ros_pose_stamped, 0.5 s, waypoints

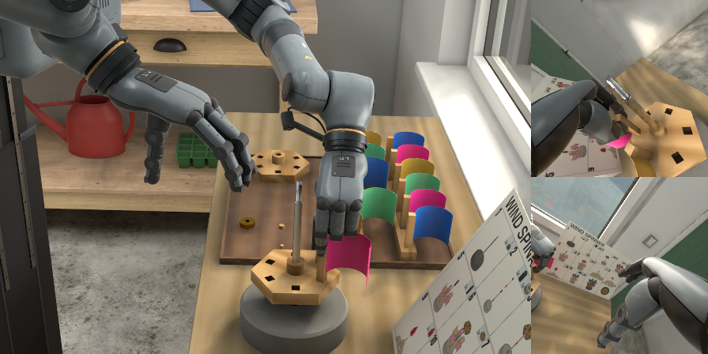R 465 -295 379, 22 1 -98, 97 6 22, 96, tips 17 -13 122, 29 106 123, 6 107 125, -18 107 121. L 561 -63 168, 0 -10 -100, -30 95 -9, 0, tips 16 -36 123, 24 -57 125, 6 -45 63, -14 -43 57. Base. Camera 828 -1047 812, -31 83 -47, 93 36 2
right_pose: {position: {x: 0.4655, y: -0.2945, z: 0.3789}, orientation: {x: 0.681, y: 0.724, z: 0.080, w: 0.076}}
right_gripper: {position: 0.0960}
right_thumb: {thumb_x: 0.0169, thumb_y: -0.0128, thumb_z: 0.1219}
right_index: {index_x: 0.0291, index_y: 0.1060, index_z: 0.1235}
right_middle: {middle_x: 0.0056, middle_y: 0.1070, middle_z: 0.1246}
right_ring: {ring_x: -0.0180, ring_y: 0.1068, ring_z: 0.1211}
left_pose: {position: {x: 0.5606, y: -0.0628, z: 0.1684}, orientation: {x: 0.152, y: -0.987, z: 0.048, w: 0.008}}
left_gripper: {position: 0.0000}
left_thumb: {thumb_x: 0.0160, thumb_y: -0.0358, thumb_z: 0.1233}
left_index: {index_x: 0.0244, index_y: -0.0568, index_z: 0.1249}
left_middle: {middle_x: 0.0056, middle_y: -0.0448, middle_z: 0.0635}
left_ring: {ring_x: -0.0136, ring_y: -0.0429, ring_z: 0.0566}
base: {forward: 0.0000, left: 0.0000, turn_left: 0.000}

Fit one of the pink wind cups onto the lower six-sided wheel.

right_pose: {position: {x: 0.4654, y: -0.2944, z: 0.3787}, orientation: {x: 0.681, y: 0.724, z: 0.079, w: 0.076}}
right_thumb: {thumb_x: 0.0169, thumb_y: -0.0127, thumb_z: 0.1219}
left_pose: {position: {x: 0.5611, y: -0.0617, z: 0.1570}, orientation: {x: 0.152, y: -0.987, z: 0.049, w: 0.007}}
left_thumb: {thumb_x: 0.0214, thumb_y: -0.0532, thumb_z: 0.1171}
left_index: {index_x: 0.0234, index_y: -0.0393, index_z: 0.1175}
left_middle: {middle_x: 0.0056, middle_y: -0.0448, middle_z: 0.0634}
left_ring: {ring_x: -0.0135, ring_y: -0.0430, ring_z: 0.0567}
base: {forward: -0.0001, left: 0.0000, turn_left: 0.000}
